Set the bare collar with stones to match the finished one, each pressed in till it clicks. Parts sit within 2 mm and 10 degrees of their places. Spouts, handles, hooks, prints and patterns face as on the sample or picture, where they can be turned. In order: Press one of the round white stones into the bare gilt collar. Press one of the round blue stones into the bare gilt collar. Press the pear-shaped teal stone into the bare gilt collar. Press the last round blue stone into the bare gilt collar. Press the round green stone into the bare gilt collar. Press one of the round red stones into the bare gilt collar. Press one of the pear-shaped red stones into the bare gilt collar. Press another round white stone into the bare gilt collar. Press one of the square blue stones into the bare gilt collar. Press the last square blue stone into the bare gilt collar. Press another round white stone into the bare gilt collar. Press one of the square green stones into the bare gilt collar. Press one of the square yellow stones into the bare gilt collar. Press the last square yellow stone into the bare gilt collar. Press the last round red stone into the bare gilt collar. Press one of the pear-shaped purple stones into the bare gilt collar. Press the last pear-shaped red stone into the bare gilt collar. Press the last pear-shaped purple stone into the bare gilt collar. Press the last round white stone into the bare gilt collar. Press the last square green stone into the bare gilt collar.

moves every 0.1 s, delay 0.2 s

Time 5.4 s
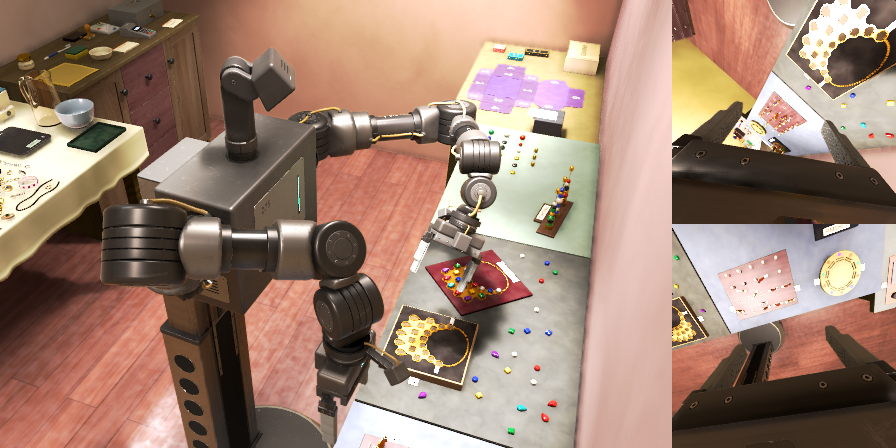C537 R505704403500600500459500409110e442623401 L557741516461581457591540492110e576687608

L503499501511510485500e495458465
L506498503511509485500e493460468
L508496504510508486500e490461471
L509495505509506487500e489466475
L510495506508505489500e489471479
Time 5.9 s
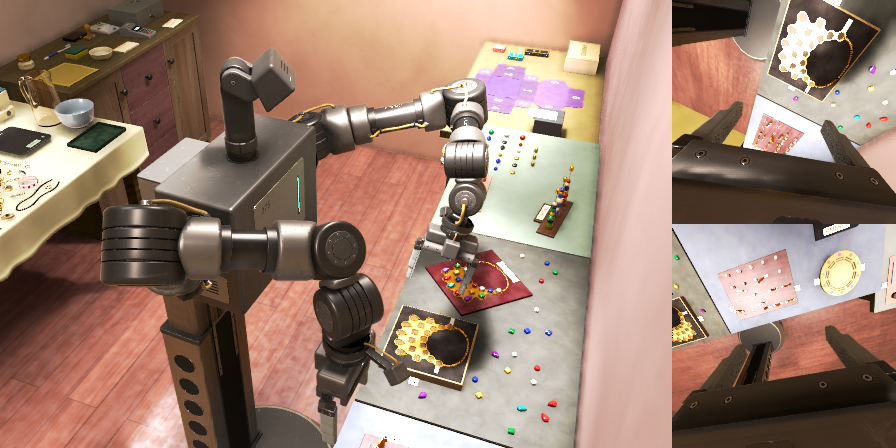C537 R505704403500600500459500409110e442623401 L556741515477595481596519479110e576666589

L510495506507504490500e489475482
L510495506506503491500e490478485
L508495505505502493500e491482487
L506496504504502495500e493487490
L504497503503501496500
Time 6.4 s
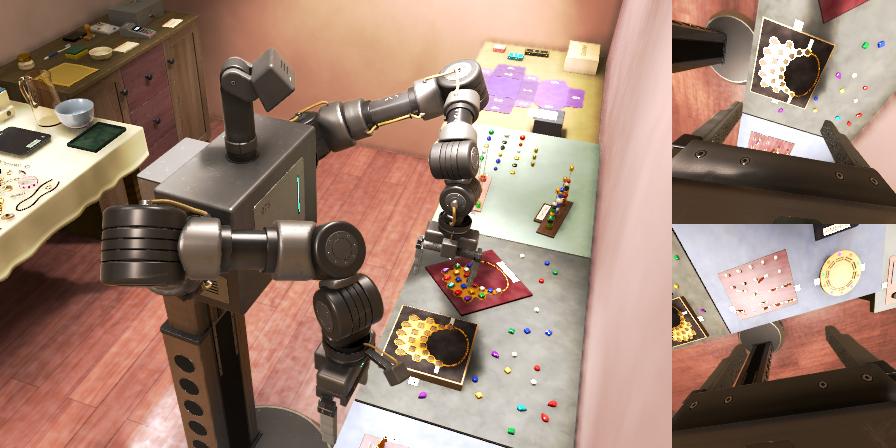C537 R505704403500600500459500409110e442623401 L561738517494600495596504472110e571652580

hold
hold
hold
B501500496
L500500500 B503500484
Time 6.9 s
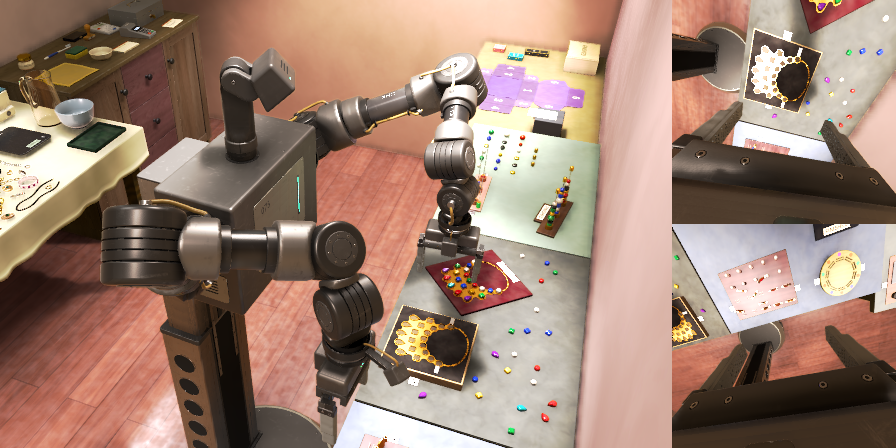C537 R505704403500600500459500409110e442623401 L563737519500600500596500471110e569648577

B506500466
R499501498 L500500497 B508500449
R498501497 B510499438
R497501497 B511499434
B511499439
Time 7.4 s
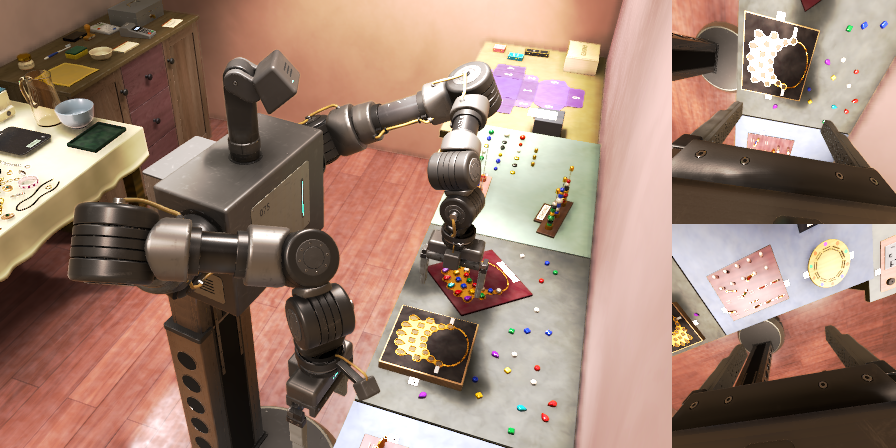C537 R492704396500600500450500414110e433623400 L563737504500600500592500461110e574648565

B509500449
B506500464
R502498503 L501500503 B503500482
L501500503
R502499502
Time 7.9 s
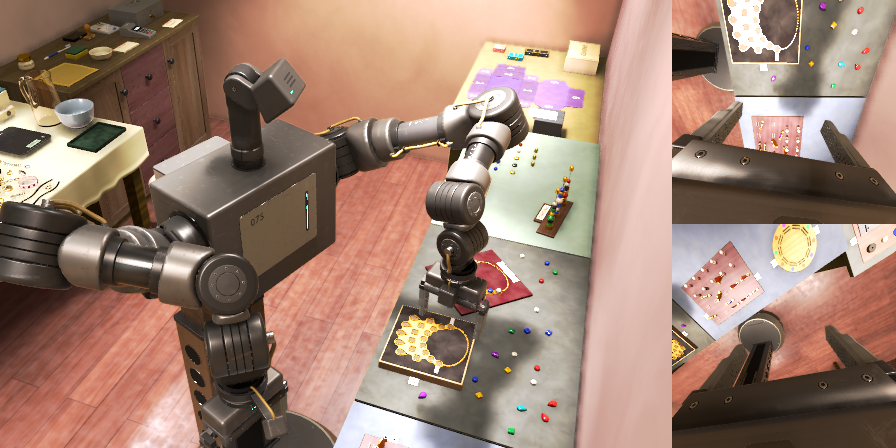C537 R469704386500600501435501424110e409623402 L559737479500600500583500444110e581648535

hold
hold
hold
hold
R500500500
